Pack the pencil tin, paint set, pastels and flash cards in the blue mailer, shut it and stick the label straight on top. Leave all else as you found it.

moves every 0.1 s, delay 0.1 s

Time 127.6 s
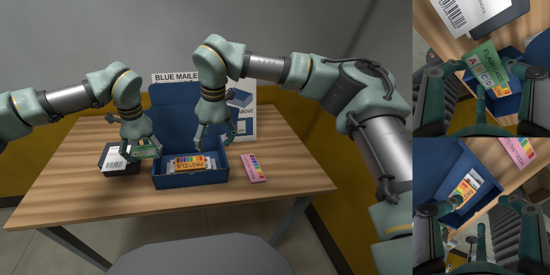C542 R509593346500600500540500408067t500456646i535520646m465520646e576540323 L459607345500600500483500598065t500548647i531481645m468481646e406551303

R530480512500487500500t500505500i497498500m503498500 L576498507500504499500
R529481515500487500500t500505500i497498500 L567511506e559514522
R529481518501487500500t500502500m503498500 L556525505500503499500
R528482521501487500500t500505499i493496499m507496499 L536540503
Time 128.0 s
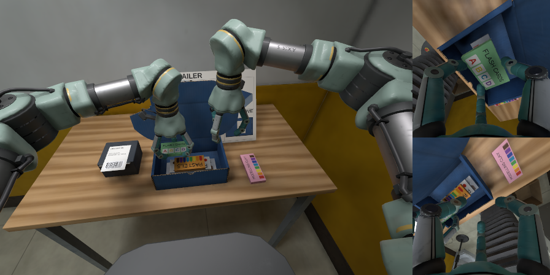C542 R518587350500600500553500415058t500463646i532518646m468518646e582536321 L481608347500600499486501599065t500548647i531481645m468481646e423553311

R527482523500487499500t500505500i496498500m504498500 L520546501
R527483525500487499500i497498500m503498500 L508540500501500500500
R526483525500487499500t500504501i497498501m503498501 L502529499
R525484526501487500500t500504500 L500515499
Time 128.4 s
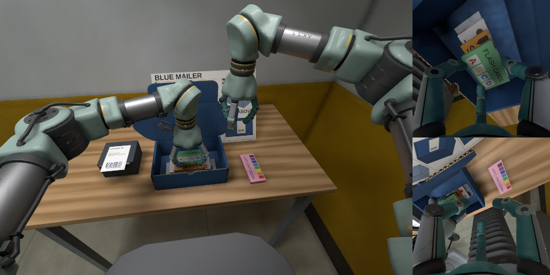C542 R525583356500600500563500422048t500467646i527516646m473516646e584532319 L488620348500600499487501599065t500548647i531481645m468481646e428561312

R522485526501487500500t500505500i496498500m504498500 Lt500490499i500504500m501504500
R515487527501487500500t500505500i496497500m504498500 Lt500497500i500502500m500502500
R506490528500487500500t500501499i497499499m502499499 Lt500501500i501500500m499500500
R493495530500486500500t500505499i493496498m507496498 Lt500502500i502499500m498499500
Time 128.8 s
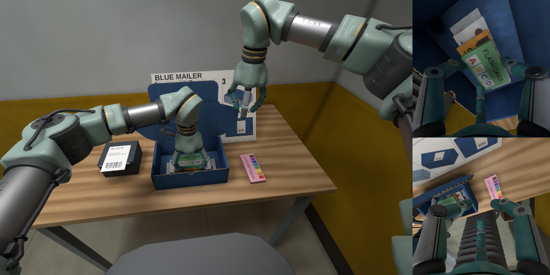C542 R533578365500600500573500432039t500473647i524514647m476514647e585529318 L489624348500600500487500599065t500548647i531480646m469480646e428563312

R482499531500487500500t500504500i496498500m504498500 Lt500500499i501500500m499500500
R477502527501488500500t500503501 L499500499t500501500i502500500m498500500
R477503521501491499500t500503501i499499501m501499501 Lt500504500i505498500m494498500
R483502513501494499500t500502499i497498499m503498499 Lt500509500i515493500m485493500
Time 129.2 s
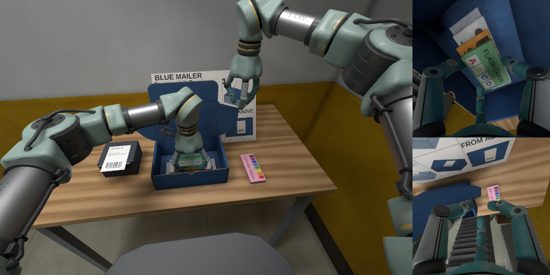C542 R530578375499600500582500443029t500477646i519511646m481511646e574528320 L489624348500600500487500599068t500550646i532480646m467479646e428564312

Rt500502500i499499500m501499500 Lt500506500i513494501
Rt500503499i496498499m504498499 Lt500501500i508496501m492496501
Rt500501501i501500501m500500501 Lt500496500
hold
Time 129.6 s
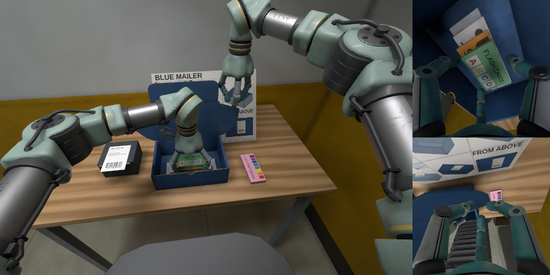C542 R526578378500600500585500447024t500480646i517510646m483510646e568528322 L489625348500600500487500599092t500557647i545474647m454473646e428564311

Lt500497500m501501500
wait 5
R499498497
hold
hold
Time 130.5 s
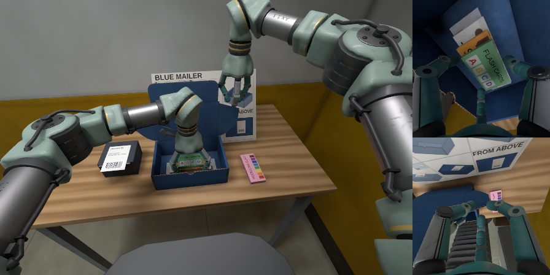C542 R526579378500600500585500447024t500480647i518510647m483510647e568528322 L489625348500600500487500599089t500553647i545474647m454474647e428564311

hold
hold
L500487499
L499474498t500499500i499501500m501501500
L497455497500502500500m501500500
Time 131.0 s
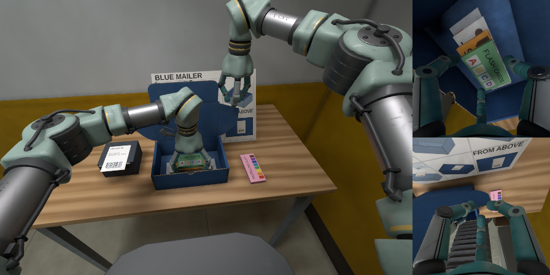C542 R525578378500600500585500447024t500480647i518510647m483510647e568528322 L489624348500600500487500599089t500553647i545474647m454474647e428563311

L493444494500503500500t500497500i497502500m503502500
L485444490500507500500t500496500i496503500m505503500
L478451485500510500500t500497500i498501500m502502500
L472461483500512500500t500498500i497502500m503501500
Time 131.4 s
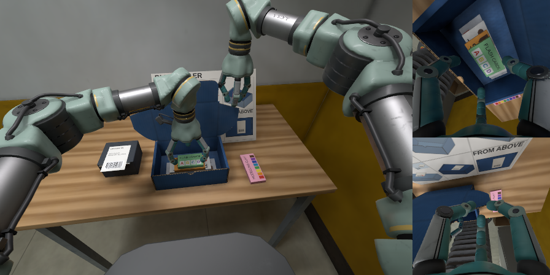C542 R525578378500600500585500447024t500480647i518510647m483510647e568528322 L486608347500600500491500600082t500549647i542476647m458476647e424551311

L469468483500514500500t500494499i492504499m507504499
L467472485500514500500t500499500i499500500m501500500
L467474488500515500500t500495500i495503500m505503500
L466476492500514500500i498501500m502502500
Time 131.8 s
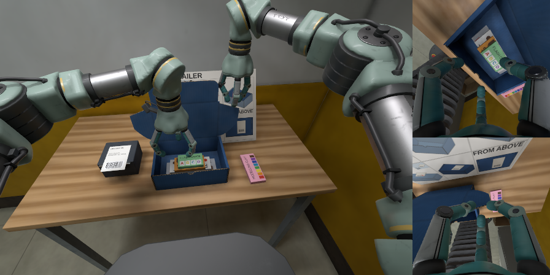C542 R525578378500600500585500447024t500480647i518510647m483510647e568528322 L478599343500600500504499600073t500546646i538478646m462478646e417545308

L466477495500514500500t500498500i497502500m503502500
L466478498500515501500t500494500i492505499m508504499
L466478502500515501500t500495500i496503500m504502500
L465479506500515501500t500495500i496502500m504502500
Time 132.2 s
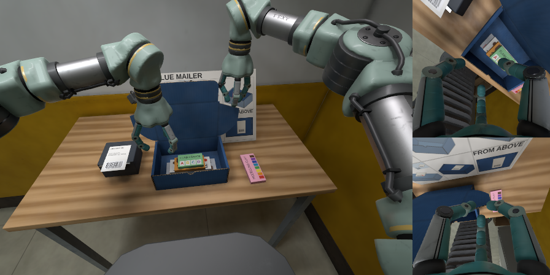C542 R525578378500600500585500447024t500480647i518510647m483510647e568528322 L468592341500600501519499598065t500542646i535480646m465480646e408539303

L464479510500514500500t500495500i497502500m503502500
L464480512500514500500t500495500m503502500
L464481515500514500500t500495500i496502500m504502500
L464481517500515500500t500495500i496502500m504502500
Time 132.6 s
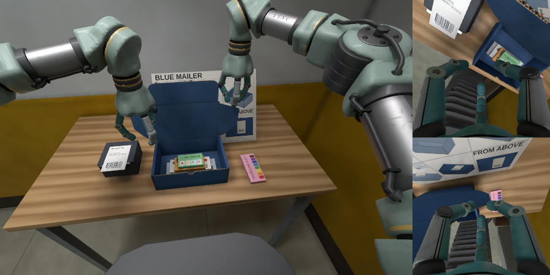C542 R525578378500600500585500447024t500480647i518510647m483510647e568528322 L457586344500600500534499594053t500535646i530483646m470483646e403534299

L464482519500515500500t500498500m502501500
L466482521500515500500t500495499i493504498m507504498
L469484522501515501500t500496500i496502500m503502500
L476486525501514501500i497502501m503502501
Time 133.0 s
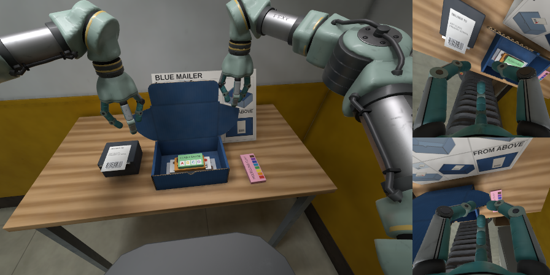C542 R525578378500600500585500447024t500480647i518510647m483510647e568528322 L446581350501600500549500587043t500530646i525485646m474485646e401530296

L485490527501514501500t500497500i498501501m502501501
L498495532500514500500t500496501i497502501m503502501
L509499534500514500500t500496500i496502500m504502500
L515501532501512500500t500496500i496502500m504503500
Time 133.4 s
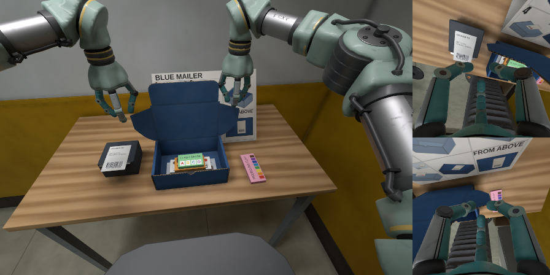C542 R525578378500600500585500447024t500480647i518510647m483510647e568528322 L440577358500600500562500579034t500525646i522488647m478487647e405527297

L516502526501510501500t500497499i496502498m504502498
L512501516t500494498i492505497m508504497
R500499498 Lt500499500i498501500m502501500
Lt500497499i496502499m504502499
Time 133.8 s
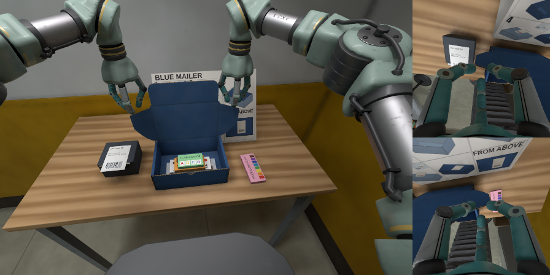C542 R525578378500600500585500447024t500480647i518510647m483510647e568528321 L444578367500600500570500571023t500520646i516491645m483490645e415527302

Lt500502502i504498502m497499502
Lt500501501
hold
hold
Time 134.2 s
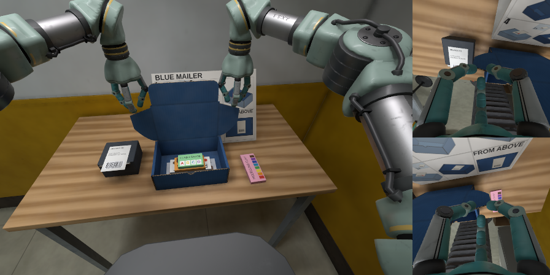C542 R525578378500600500585500447024t500480647i518510647m483510647e568528322 L445578368500600501571500570024t500520647i517490647m483490647e417527303

hold
hold
L501499498
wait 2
R500506499500499501500i499500500 L501506498i499500500
R500513499t500502499m501499499 L500514498m501500500
R501523499500498500500t500505498i494497498m505497498 L500523498499499499500t500496499i494503498m506503498
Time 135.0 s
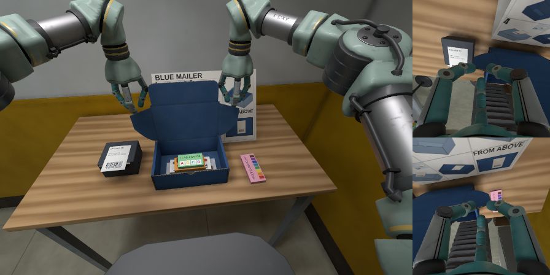C542 R525579378500600500585500447024t500480647i518510647m483510647e568528322 L445578368500600501571500570024t500520647i518490647m482490647e417528303

R501527499500498500500t500504500i497498500m503498500 L500528499t500497500i497502500m503502500
R501523498t500505498i493496497m506497497 L500523498t500495498i494504497m506503497
R500515498t500511495i485492492m514492492 L500516497t500489495i486508492m514508492
R500507497500500500500t500503501i497498501m502499501 L501507497500498500500t500497501i497502501m503502501
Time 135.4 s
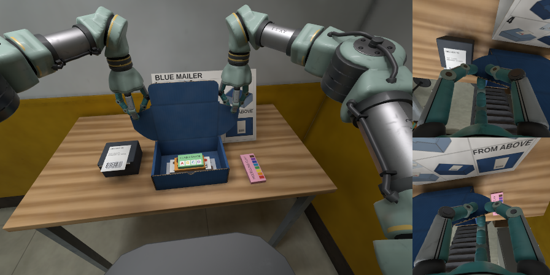C542 R526587378500600500586500449012t500486645i512507645m488507645e570533323 L445587368500600500570500571013t500516645i512493645m488493645e414533304

R500502496500503500500m495503503 L501503495500496500500m495497503
R501501494500509500500t500493503i500502503 L501501494500491500500t500507503i500497503e499509502
R501500493500516500500i497500501 L501500493500485500500i497500501e498507501
R501499491500521500500i495498500 L501499492500479500500t500503500i496502500
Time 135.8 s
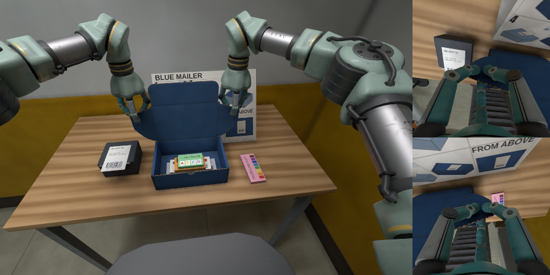C542 R525588378500600500585500447011t500487647i510505647m487508646e570534323 L445588368500600500568500574011t500514647i510495646m487492646e414534304

R500498489500524500500i495498500 L502498490500476500500i496502500
R500498489500526500500t500502499i497499498m502499499 L503498489500475500500i495502500
R499498488500527500500t500512494i486492490m514492492e504508501 L504498489500474500500t500493497i491504495m509505496
R499499489500527500500t500521489i476487480m525485483 L504499489500474500500t500483491i480511485m521512487
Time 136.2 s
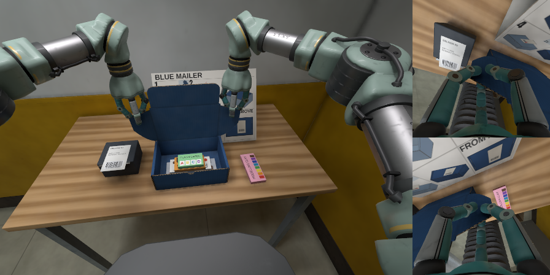C542 R526588375500600500570500428011t500484646i506503647m485509646e573534322 L446588365500600500549500587012t500517647i507497647m485491647e411535303

R499499489500527500500t500523486i472486475m529483477 L504499489500473500500t500476486i472515474m530518477
R498499489500527500500t500515491i479490483m521487485 L505499489500473500500t500481489i475512479m525516481
R497498488500527500500t500508496i486495491m512491492 L506498490500473500500t500489494i482507487m517511488
R496498488500527500500t500501499i493500497m504496498 L507498490500473500500t500496497i489502493m509506494
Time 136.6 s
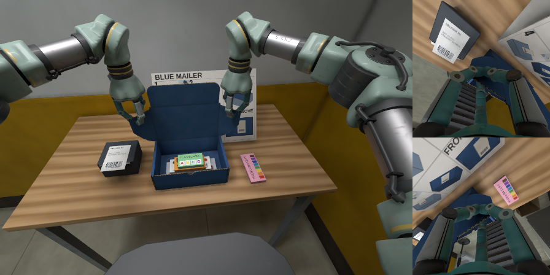C542 R525588372500600500543500410001t500490644i504499644m492507644e576536322 L447588362500600500519500598001t500510644i504501644m492494644e409536302

R495498488500527500500t500496501i500504501m498499501 L508498490500473500500t500502500i497497499m501502499
R494499488500527500500 L509498490500473500500t500504501i499495500m498501500
R492499488500527501500 L510498490500473500500
R491499488500526501500t500508496i486497492m511492493 L511498491500473500500t500498499i492499497m504505498
